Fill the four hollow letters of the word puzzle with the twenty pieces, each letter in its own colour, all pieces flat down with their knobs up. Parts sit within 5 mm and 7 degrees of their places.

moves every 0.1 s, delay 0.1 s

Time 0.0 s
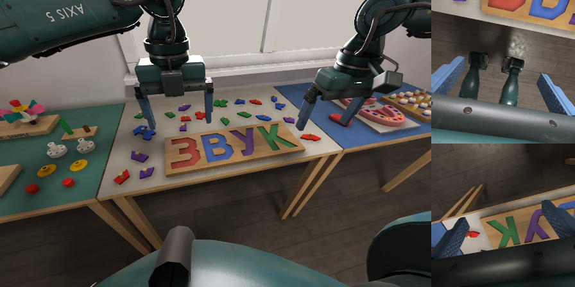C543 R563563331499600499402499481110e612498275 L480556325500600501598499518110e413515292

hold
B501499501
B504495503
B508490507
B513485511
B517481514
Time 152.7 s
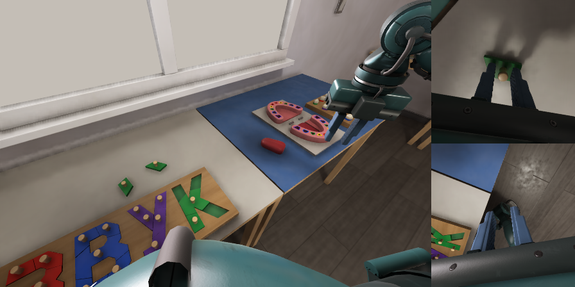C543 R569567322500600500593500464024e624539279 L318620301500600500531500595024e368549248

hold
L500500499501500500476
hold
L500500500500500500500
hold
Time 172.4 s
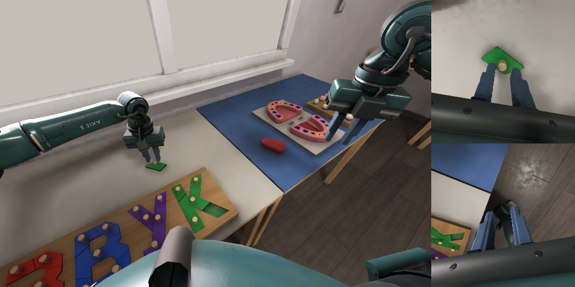C543 R569567322500600500593500464024e624539279 L444612348500600500401500488024e399550288

hold
L501504500
L501509499
L501515499
L501517500
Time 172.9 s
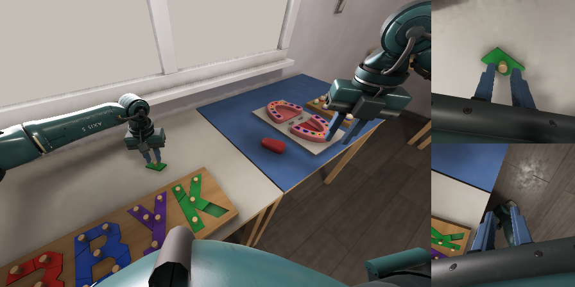C543 R569567322500600500593500464024e624539279 L444614348500600500401500488024e399551288

L500513500
L500508500
hold
hold
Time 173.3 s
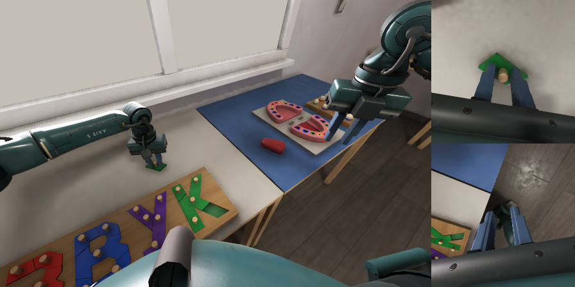C543 R569567322500600500593500464024e624539279 L445620348500600500401500488024e400554288

L500502500
hold
L500502500499500500476
hold
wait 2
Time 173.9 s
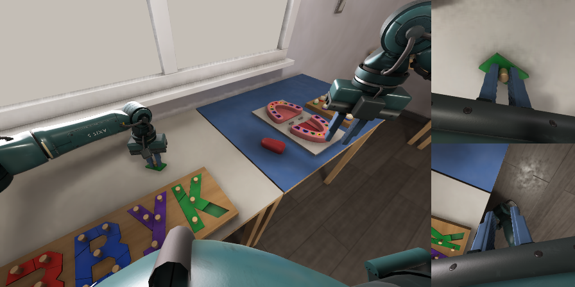C543 R569567322500600500593500464024e624539279 L445620348500600500401500488014e400554288

L500500500
L500487500
L501472499500503500500
L507467495500512500500
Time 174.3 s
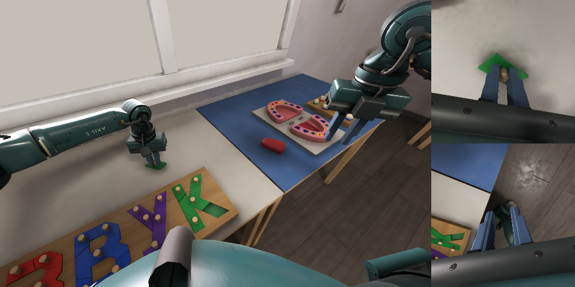C543 R569567322500600500593500464024e624539279 L445616348500600500401500489013e400553288

L513472490500522500500
L521480483500536500500
L527487478500547500500
L532494475500553500500
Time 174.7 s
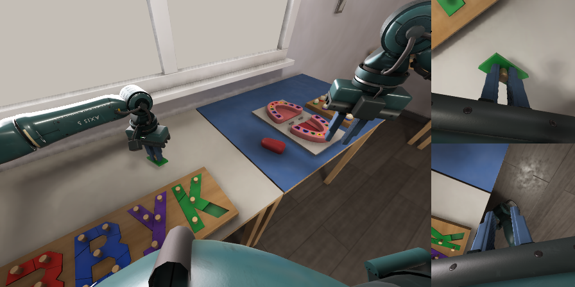C543 R569567322500600500593500464024e624539279 L452605342500600500405500530013e398547288

L532499475499554500500
L532501475499555499500
L532500475499555499500e511496507
L531500475499555500500
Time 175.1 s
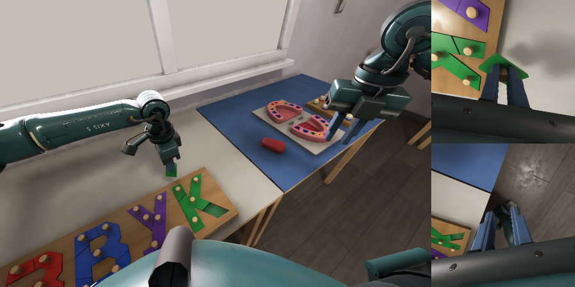C543 R569567322500600500593500464024e624539279 L465605331500600500456500590013e401547290

L532500475499555500500
L532500475499555499500
L532500475500554499500
L532500475500555499500
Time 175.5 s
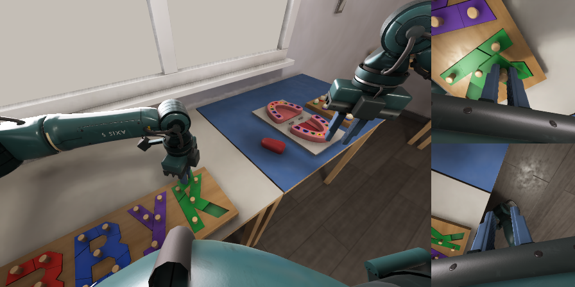C543 R569566322500600500593500464024e624539279 L479605320500600500536500593013e407545294

L532500475499555500500
L531501475499554500500
L529504477499551500500
L523508482499541499500
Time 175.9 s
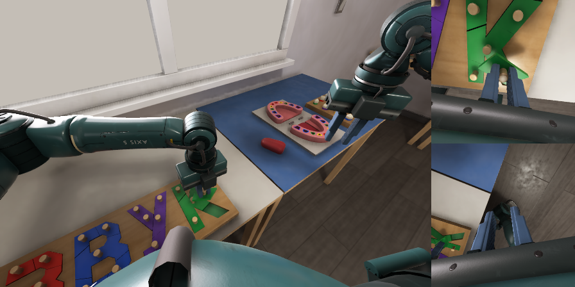C543 R569566322500600500593500464024e624539279 L493605309500600500593501538013e417545298

L517512487500529499500
L509513493500515500500
L503513497500506500500
L500511500
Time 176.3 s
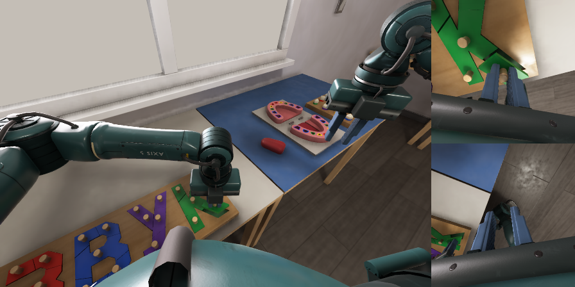C543 R569566322500600500593500464024e624539279 L499610304499600500600501501013e424547299

L500508500
L500504500
hold
hold
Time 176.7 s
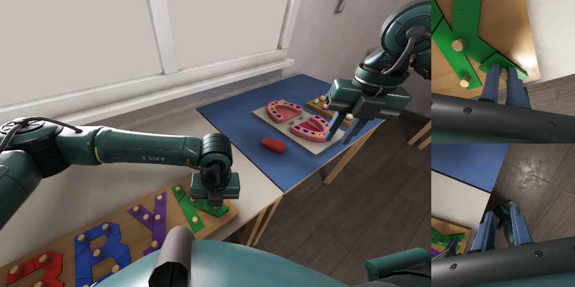C543 R569566322500600500593500464024e624539279 L499613304500600500600500501013e424549299

L500502500500502500500
L500503500500503500500
L500505500
L500506500
L500507500
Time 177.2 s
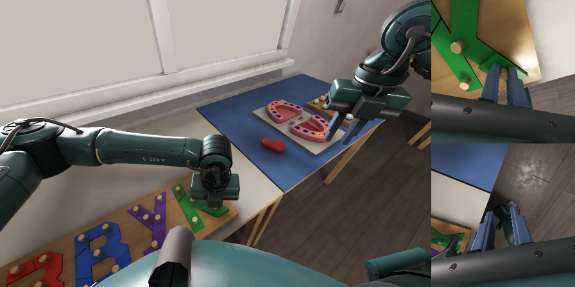C543 R569566322500600500593500464024e624539279 L499614304500600500600500498013e424550299

L500507500
L500505500
L500502500
hold
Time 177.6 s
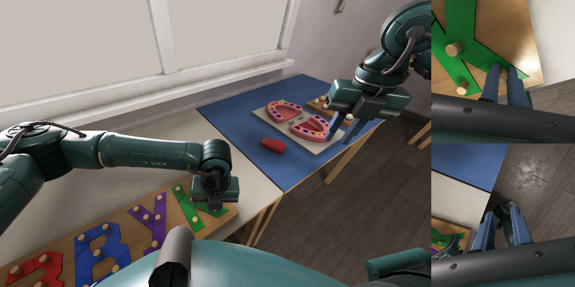C543 R569566322500600500593500464024e624539279 L499617304500600500600500498013e424551299

hold
L500500500500500500511
hold
hold
hold
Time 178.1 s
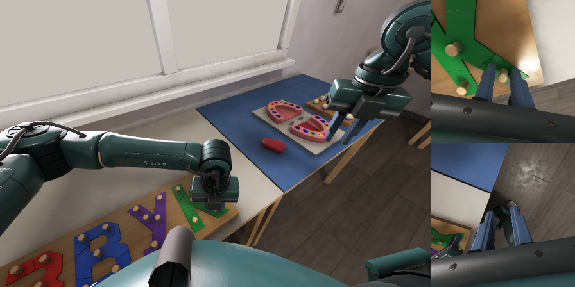C543 R569566322500600500593500464024e624539279 L499617304500600500600500498024e424551299

L500494500
L499484500
L492478499
L481480496
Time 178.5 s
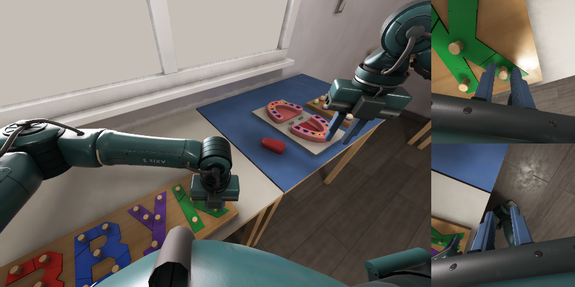C543 R569566322500600500593500464024e624539279 L499614304500600500600500498024e424550299

L465483493
L450484490
L441480488
L436474487
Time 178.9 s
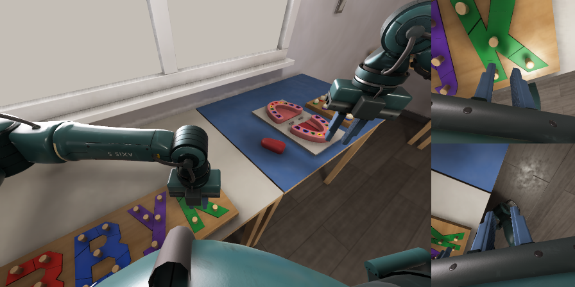C543 R569567322500600500593500464024e624539279 L485606302500600500600500498024e410545295

L435470487
L435470486
L439472487
L445476489e461488446
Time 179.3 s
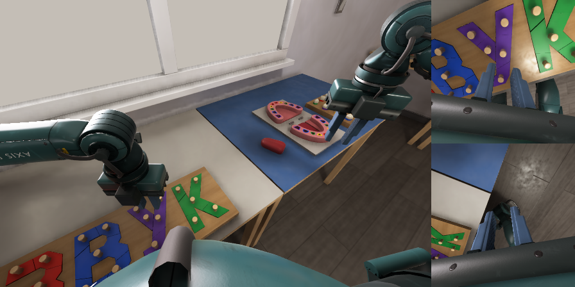C543 R569567322500600500593500464024e624539279 L457594296500600500600500498024e384538276

L458481491
L474487495
L488493498
L496497500
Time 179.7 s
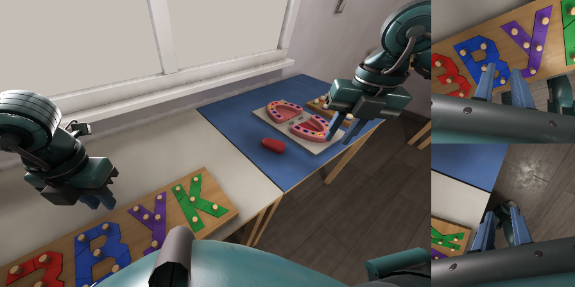C543 R569566322500600500593500464024e624539279 L439585292500600500600500498024e372534258

hold
L500500500
hold
hold
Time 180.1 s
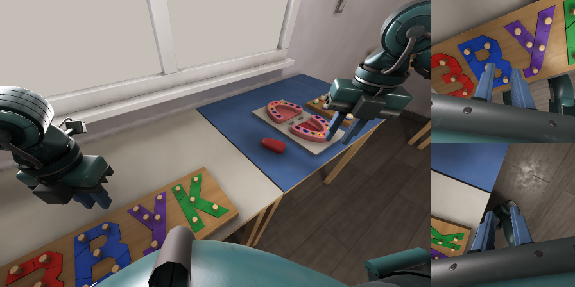C543 R569566322500600500593500464024e624539279 L438584292500600500600500498024e371534257

hold
hold
hold
hold
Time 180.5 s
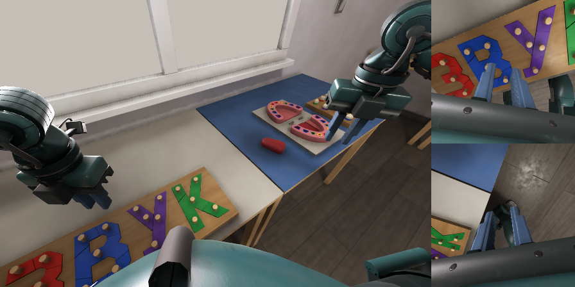C543 R569566322500600500593500464024e624539279 L438584292500600500600500498024e371534257

hold
hold
hold
hold
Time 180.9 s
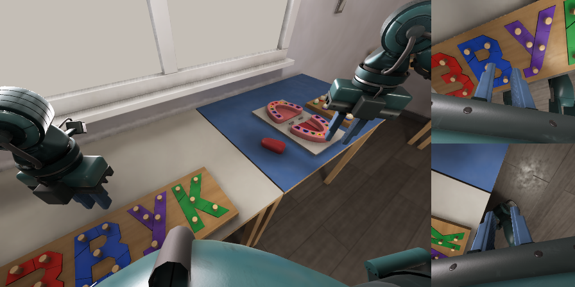C543 R569566322500600500593500464024e624539279 L438584292500600500600500498024e371534257

done
